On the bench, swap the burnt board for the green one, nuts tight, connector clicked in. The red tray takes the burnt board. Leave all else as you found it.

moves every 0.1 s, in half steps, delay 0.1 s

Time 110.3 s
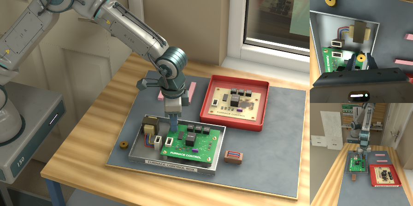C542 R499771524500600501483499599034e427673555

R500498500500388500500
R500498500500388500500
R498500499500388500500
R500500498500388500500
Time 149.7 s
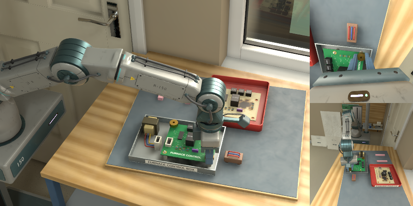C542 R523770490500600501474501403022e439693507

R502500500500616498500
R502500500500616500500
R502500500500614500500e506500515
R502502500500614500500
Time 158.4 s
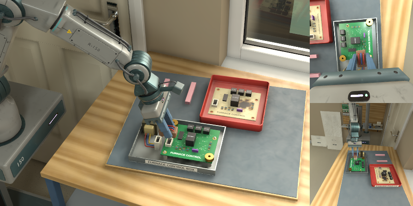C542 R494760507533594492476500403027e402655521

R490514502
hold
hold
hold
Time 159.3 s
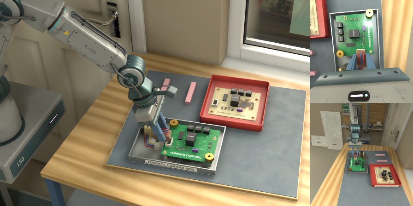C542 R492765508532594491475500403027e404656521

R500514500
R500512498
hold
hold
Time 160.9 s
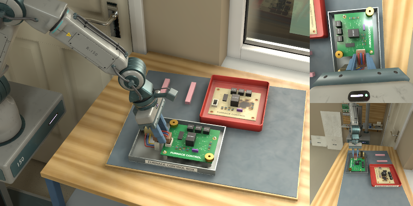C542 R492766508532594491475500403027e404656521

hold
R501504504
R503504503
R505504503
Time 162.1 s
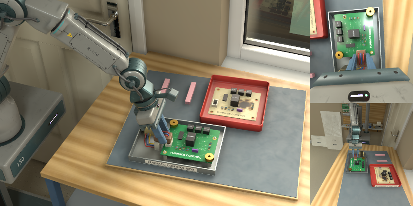C542 R493766508532594491475500403027e405657521

R500504500500500498500
R500504500
R500502500498500499500
R500504500498500499500
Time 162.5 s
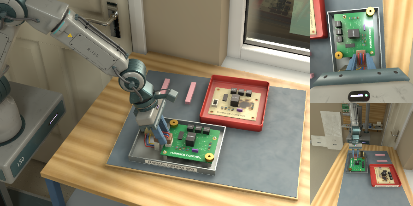C542 R493767508533594491475499403027e405657521

R500504500498500499500
R500506500498500499500
R500506500498500499500
R500504498498500499500
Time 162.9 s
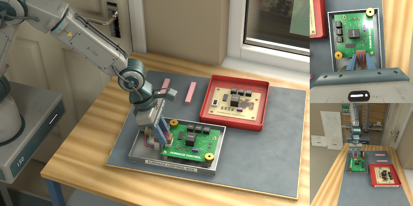C542 R493767508535593489475498403027e405657522

R500504498498500499500
hold
R501502498498500499500
R500500500500500500500
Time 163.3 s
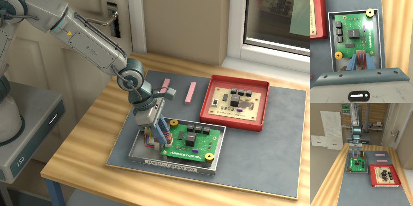C542 R493767508536593488475497403027e405656523

hold
hold
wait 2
R500506500
R500510500
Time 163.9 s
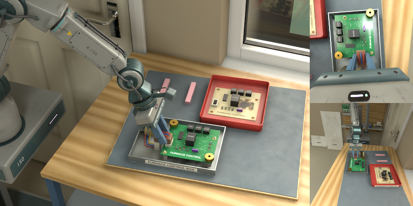C542 R493767508536593488475498403027e405656523

R500514500
R500520500
R500524498
R500526498
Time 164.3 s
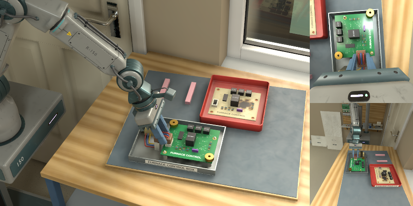C542 R493767508536592489475498403027e405656523

R500528498
hold
hold
R500518498
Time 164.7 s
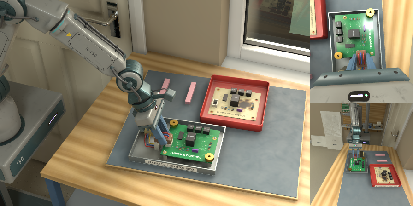C542 R493767508537592489475499403027e405657522

R500510498
R500504498
R500498498
hold
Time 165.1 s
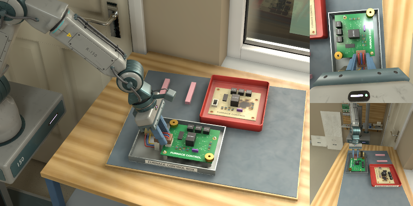C542 R493767508536593489475499403027e405657522

R500496498
hold
hold
R500500500500500500500
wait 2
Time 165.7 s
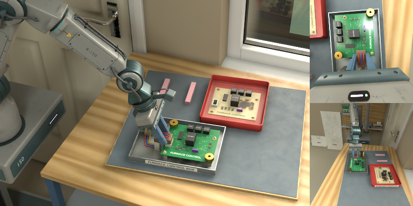C542 R493767508536593490475499403027e405657522

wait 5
R500500500500500500517
hold
hold
hold
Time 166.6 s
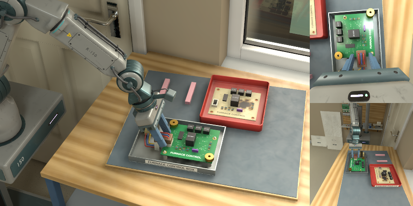C542 R493767508536593490475499403044e405656522

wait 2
R500482498498500500500
R498462499
R494438501499502502500
R484422504500502502508
R464414511503500503500
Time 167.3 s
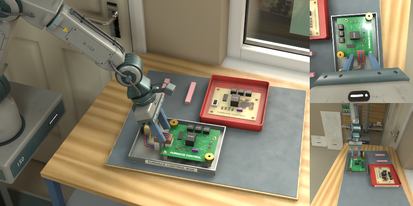C542 R492758508535593488475498403044e398653524

R442414515506498507514
R434426516506498509500
R438440515506500507500
R454458514503500505500
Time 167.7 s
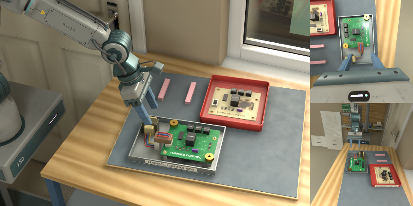C542 R481742510532594492476500403058e383648530

R469472508503500503500
R484488504
R494498501500500502503
R500500500500500502500
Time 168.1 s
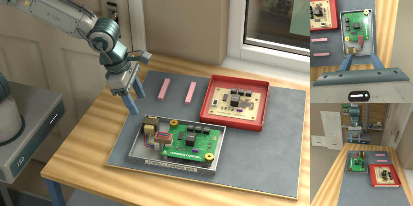C542 R475737512530595493476501403058e378646532

hold
hold
hold
hold
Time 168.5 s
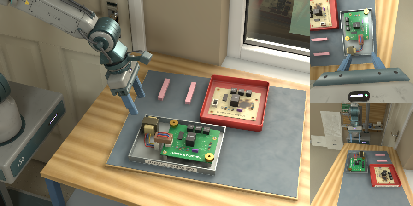C542 R475737512529595493476501403061e379646532

hold
hold
hold
hold
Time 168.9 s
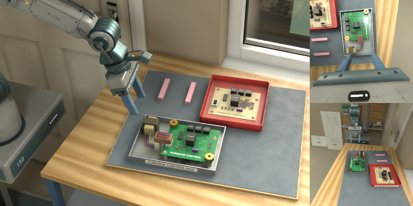C542 R475737512529595493476501403061e379647531

hold
hold
hold
hold
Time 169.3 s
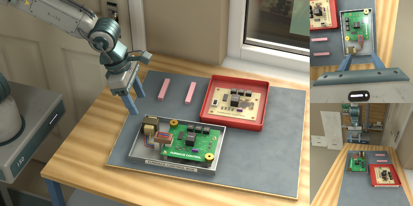C542 R476737512529595493476501403061e379647531

done
